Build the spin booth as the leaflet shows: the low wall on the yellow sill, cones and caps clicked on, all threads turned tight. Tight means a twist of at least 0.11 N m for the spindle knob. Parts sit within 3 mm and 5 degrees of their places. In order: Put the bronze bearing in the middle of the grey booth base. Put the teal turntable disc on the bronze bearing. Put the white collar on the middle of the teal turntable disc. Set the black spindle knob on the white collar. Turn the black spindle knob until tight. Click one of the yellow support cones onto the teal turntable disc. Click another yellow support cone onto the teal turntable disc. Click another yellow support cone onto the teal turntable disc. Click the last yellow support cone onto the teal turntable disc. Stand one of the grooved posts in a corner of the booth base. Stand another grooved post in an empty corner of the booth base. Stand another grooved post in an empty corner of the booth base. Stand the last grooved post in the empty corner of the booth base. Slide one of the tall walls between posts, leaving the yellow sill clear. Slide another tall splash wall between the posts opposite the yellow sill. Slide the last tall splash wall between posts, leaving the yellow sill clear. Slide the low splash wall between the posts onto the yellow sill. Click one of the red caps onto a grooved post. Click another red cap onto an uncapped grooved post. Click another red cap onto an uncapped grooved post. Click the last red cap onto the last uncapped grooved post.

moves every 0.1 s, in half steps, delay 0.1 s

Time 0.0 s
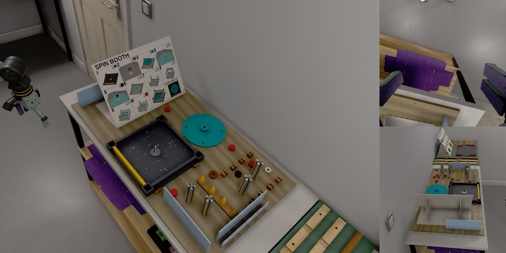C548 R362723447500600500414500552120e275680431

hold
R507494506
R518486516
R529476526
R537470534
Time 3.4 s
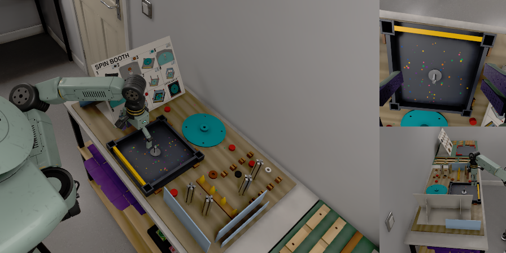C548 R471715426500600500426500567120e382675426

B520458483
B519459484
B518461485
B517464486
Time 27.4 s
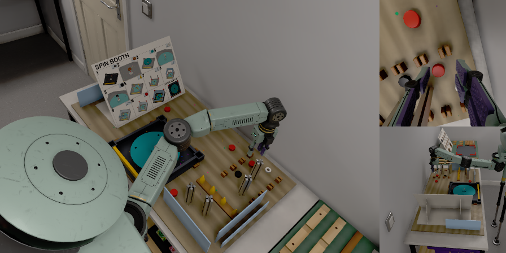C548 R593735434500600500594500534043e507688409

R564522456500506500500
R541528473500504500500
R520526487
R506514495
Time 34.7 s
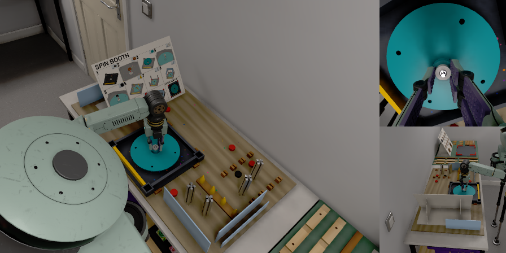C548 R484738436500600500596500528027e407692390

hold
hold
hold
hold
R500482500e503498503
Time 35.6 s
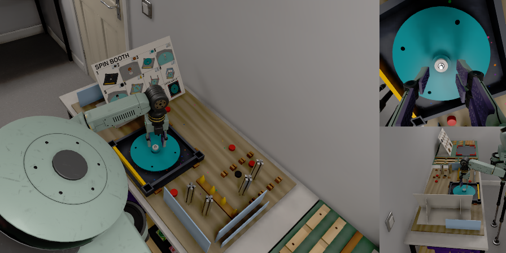C548 R486730436500600500596500529047e409689391

R580472484497488499500
R594480480497486499500
R600486479497486499500
R602488478497486499500
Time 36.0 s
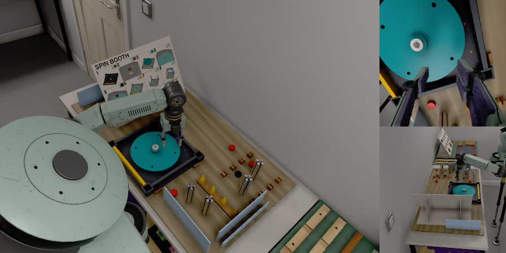C548 R503724432500600498593500538047e419682397

R602488478497484499500
R601486477498484496500
R600486479498486496500
R602486478498486496500e583490529
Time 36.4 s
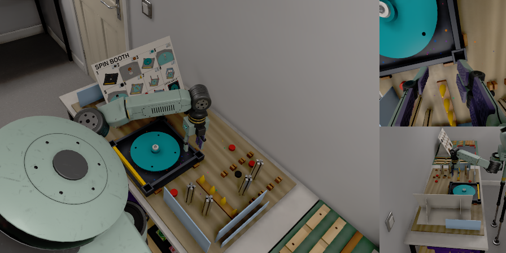C548 R525721427502600496588500548047e436676404

R602488478498486496500e586514536
R600488479498486496500e588514531
R600488479498486496500e590498519
R601486477499486498500e591488508
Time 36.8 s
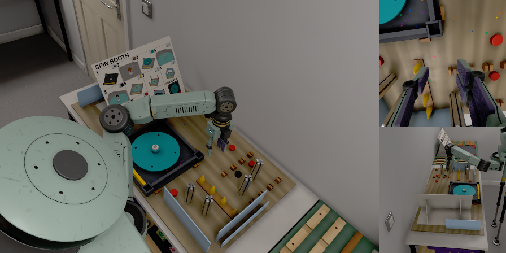C548 R547718423503600495582500557047e455676411

R599488477499486498500
R588490482498486496500
R572490485498488496500
R552492490
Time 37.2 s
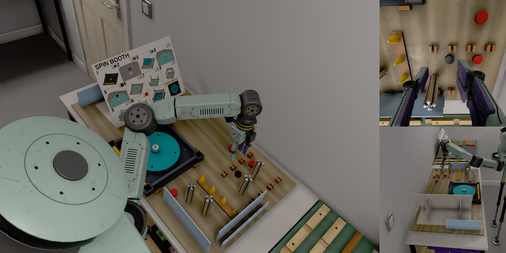C548 R567716418505600494576501565047e474674412

R534496493501496497500
R516498497
hold
hold
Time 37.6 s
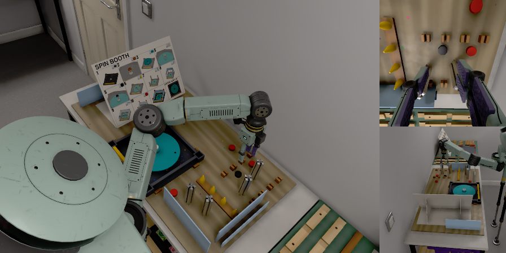C548 R573715416506600494574500567047e481673411

hold
hold
R500518500500498500500
R500538500500496500500
R500552500
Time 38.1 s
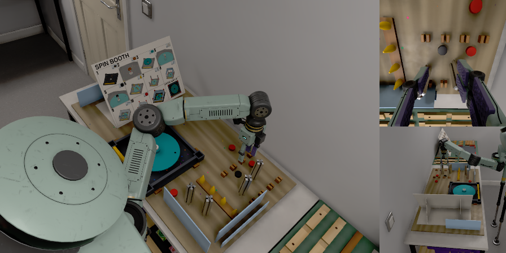C548 R573716416506600494574500568047e481674411

R500554500
R500556500
R500558500
R500556500
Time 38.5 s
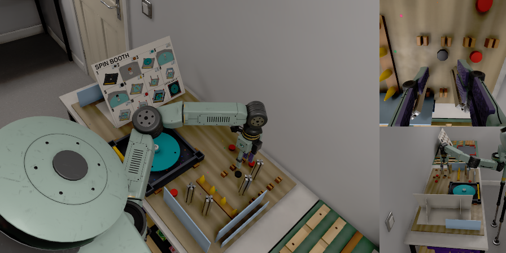C548 R573728417506600494573500569047e480678413

R500556500
R500556500
R500552500
R500544500
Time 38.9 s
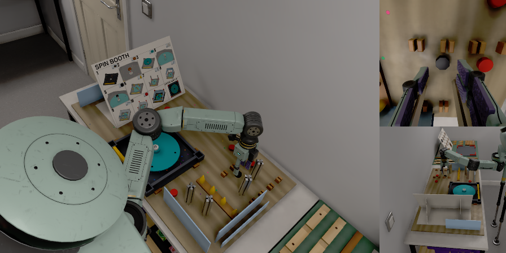C548 R573740416506600494573500569047e479683415

R500532500
R500518500
hold
hold
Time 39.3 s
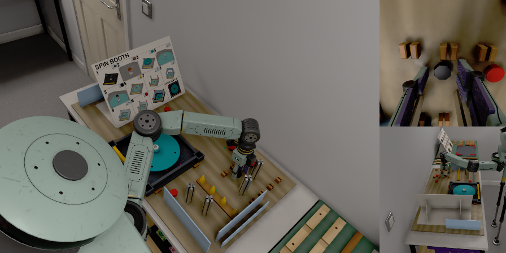C548 R573747416506600494573500569047e479686416

hold
R500498500500500500471
hold
hold
hold
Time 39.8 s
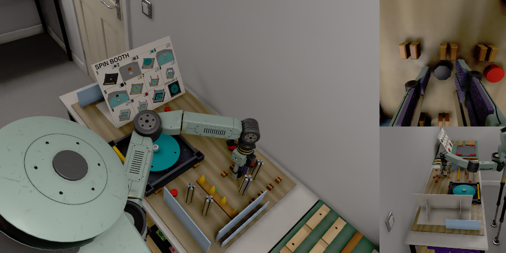C548 R573747416506600494573500569039e479686416

hold
hold
hold
hold
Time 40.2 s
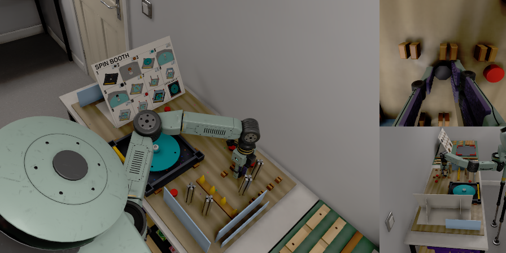C548 R573747416506600494573500569028e479686416

hold
hold
R500488500
R500470500e499494498
R500444500
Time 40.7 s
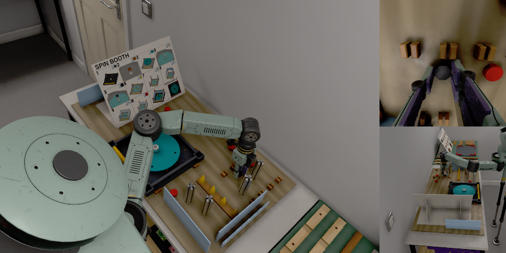C548 R573745416506600494573500569028e479686416

R498424501
R500408500
R500406500
R502416499
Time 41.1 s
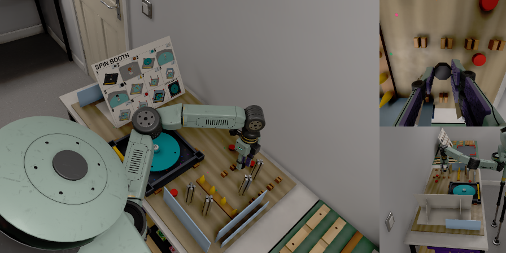C548 R573728416506600494573499569028e479680414

R500434500
R490458502500502500500
R476480504500504500500
R450500511500508500500
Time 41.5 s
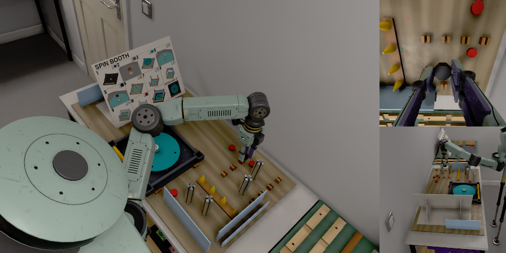C548 R571716417506600494573499568028e480674411

R427510517498512501500
R409514521498514501500
R402516522498516501500e411522502
R398516522501518502500e408526500
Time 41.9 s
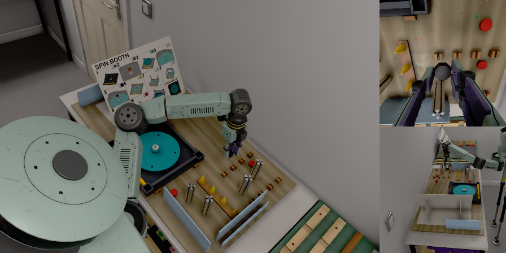C548 R555718421506600493579499561028e466675412

R396518522501518502500
R394516523499518503500
R396516522498518501500
R396516522498518501500
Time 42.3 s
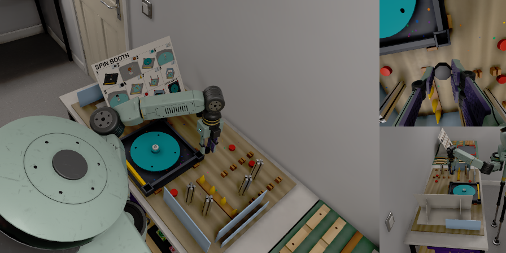C548 R533721426505600493587499550028e446680411

R396516522499518503500
R398518522499518503500
R398516522501518502500e426516461
R396516522500516500500e428500451
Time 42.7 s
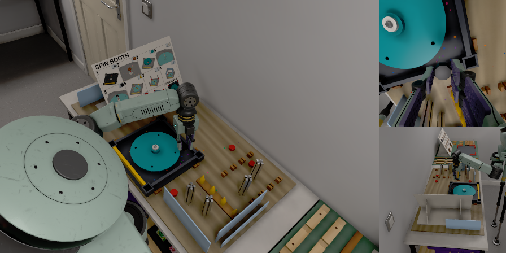C548 R511725430504600492593499538028e429686405

R400514521501516502500e435504452
R412512519501514502500e449504459
R425512518499512503500e460488459
R447508513498510501500e473484468
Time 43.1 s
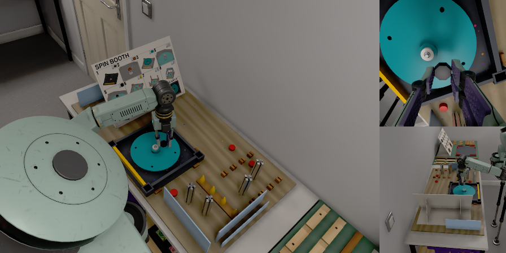C548 R490728435503600492596499527028e414688395

R464506507500506500500
R482504504
hold
hold
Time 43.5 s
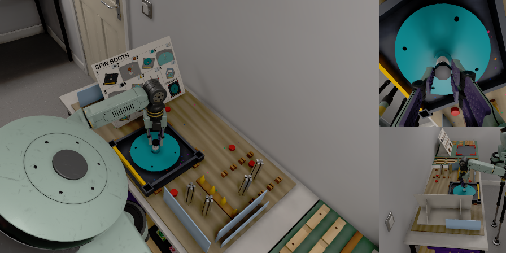C548 R484729437503600492597499524028e410686390

R500506500
R500514500
R500516500
R500514500
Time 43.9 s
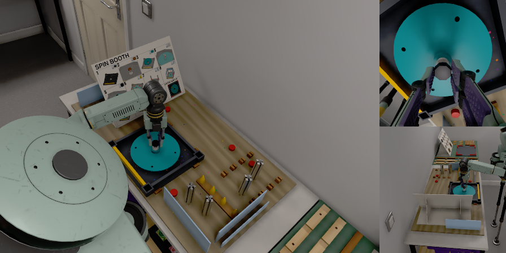C548 R484731437502600492597500524028e410687391

R500512500
R500512500
hold
hold
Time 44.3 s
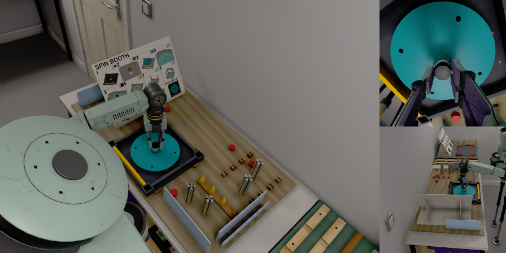C548 R484734437502600492597500524028e409688391

hold
R500500500500518500500
R500500500500538500500
R501500502500552500500e507498506
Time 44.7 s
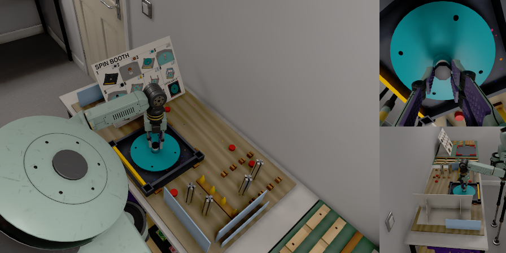C548 R484734437502600492599499515028e409688391

R501500502500562500500e510484502
R501500502501566502500
R501500502500568500500
R501500502500566500500e507486501
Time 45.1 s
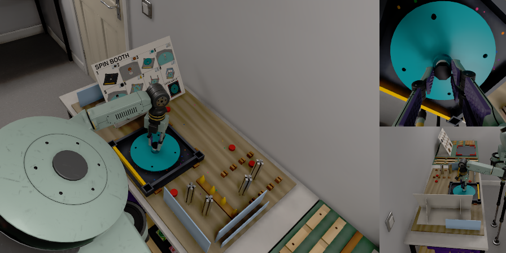C548 R484734437498600492595500470028e411688392

R503500501500568500500
R503500501500568500500
R503500501500566500500e504502505
R503500501500566500500e505480496
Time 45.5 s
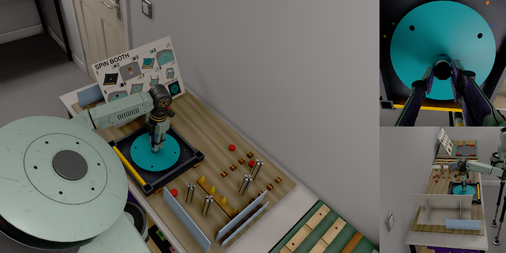C548 R484734437494600494569499428028e412687393

R503500501500566500500
R502500499500556500500
R502500499500546500500
R502500499500526500500
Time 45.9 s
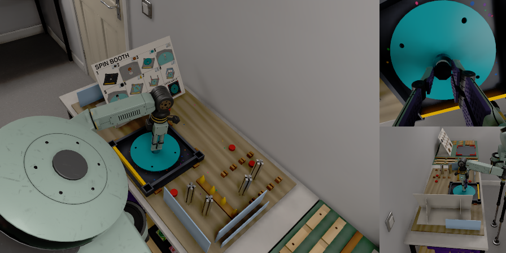C548 R484734437492600497531500405028e412686393

R502500499500510500500
hold
hold
R502500499500500500512
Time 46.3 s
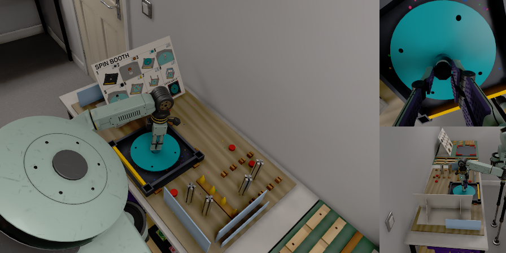C548 R484734437491600498523500403028e412687393

hold
hold
hold
R500500500501498497500
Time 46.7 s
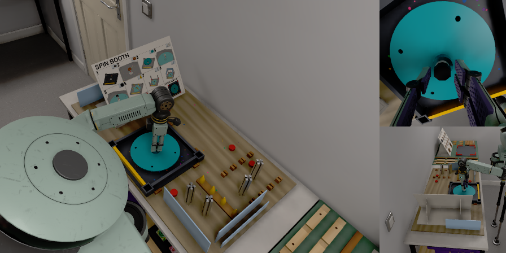C548 R484734436491600498523500403040e412687393

R500502500503500492500
R500502500503500488500
R497502499501500488500
R499502498501486493500
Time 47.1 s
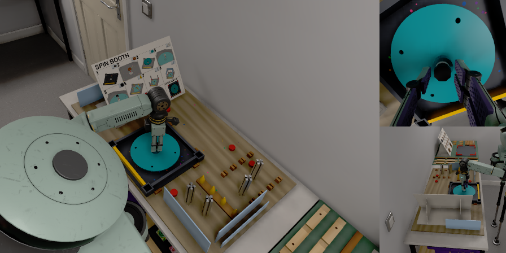C548 R484734436498600500524500403040e410689391

R500502500501460497500e495486489
R500500500502432499500
R500500500502412499500
R500500500500404500500
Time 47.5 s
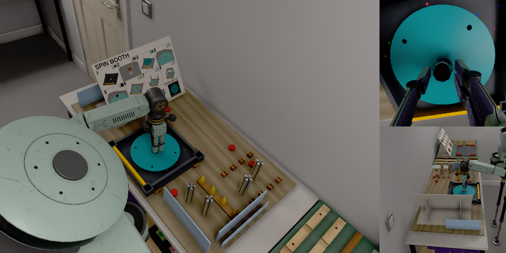C548 R484734436500600500556500417040e408687389

R500500500499398498500
R498500501500400500500e501476488
R500500500500400500500e501494497
R500500500500398500500e501494497
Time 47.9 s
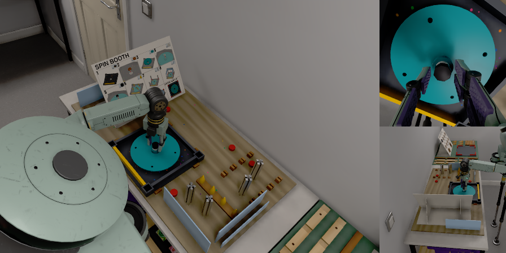C548 R484734436500600500597500477040e409681386

R500500500502400499500e498504501
R500498500502398499500
R500500500500398500500e499504503
R500500500500406500500e499506503
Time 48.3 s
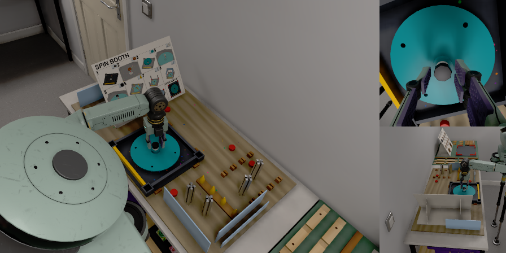C548 R484734436500600500587500549040e409680386

R501500502500420500500
R500500500500446500500
R500500500500476500500
R500500500500494500500
